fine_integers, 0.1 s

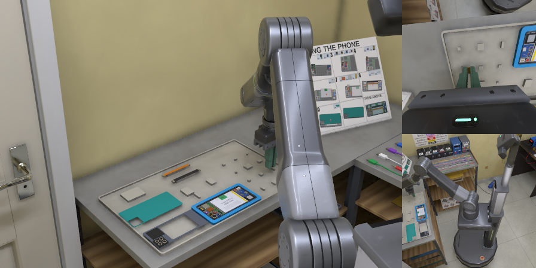R 638 -196 38, 0 0 -100, -37 93 0, 6. Base. Camera -556 429 866, 83 -28 -48, -32 -95 1
63778,-19586,3843,-5883,30808,7,625,0,0,0

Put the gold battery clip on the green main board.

61365,-15944,4301,-5892,30812,3,700,-8,-2,-1
